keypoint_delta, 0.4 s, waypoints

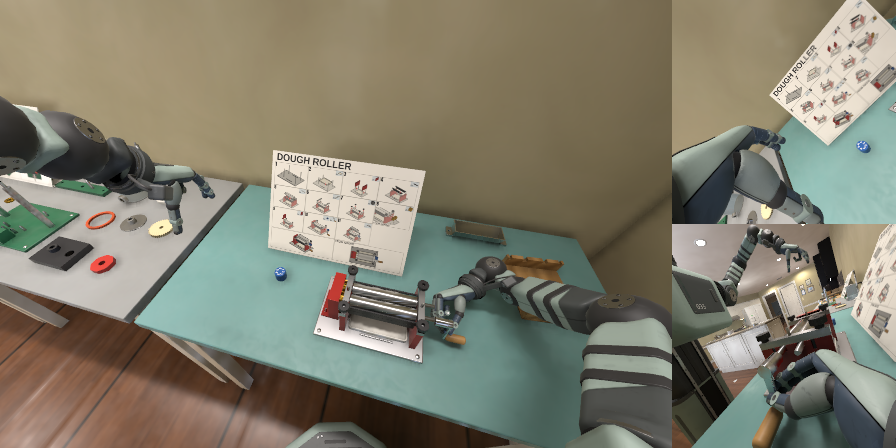R 250 568 223, -30 30 -91, -95 -7 30, 0, tips 13 32 104, 19 45 105, 6 44 106, -9 36 47. L -262 306 336, 0 100 0, -16 0 -99, 81, tips 12 9 104, 20 -88 105, 5 -88 106, -8 -34 55. Base. Camera 1479, 0 71 70, 100 0 0

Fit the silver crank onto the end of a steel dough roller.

R493500502495500502503500499t502514495i499495498m498493496r500500500 L500500500500500500500500500t500500501i500500500m500500500r500500500 B500500500
